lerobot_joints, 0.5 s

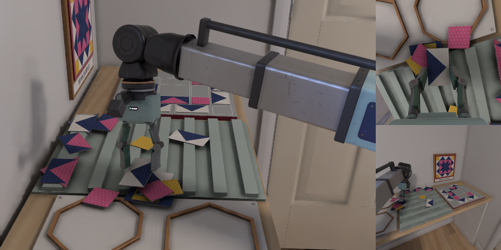R joints -14 95 124 121 13 -104 82, 687 204 58, -20 17 -96, 90 41 -11, 50. Torso joints 546. Base. Camera 141 730 510, 57 -70 -44, -76 -65 4
{"j1.pos": -13.5, "j2.pos": 95.0, "j3.pos": 124.1, "j4.pos": 120.6, "j5.pos": 12.8, "j6.pos": -103.6, "j7.pos": 81.8, "grip.pos": 52, "t1.pos": 546.2, "forward.pos": 0.0, "left.pos": 0.0, "turn_left.pos": 0.0}

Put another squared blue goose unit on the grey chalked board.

{"j1.pos": -2.8, "j2.pos": 95.5, "j3.pos": 150.2, "j4.pos": 146.8, "j5.pos": 15.1, "j6.pos": -101.4, "j7.pos": 87.7, "grip.pos": 48, "t1.pos": 546.2, "forward.pos": 0.0, "left.pos": 0.0, "turn_left.pos": 0.0}
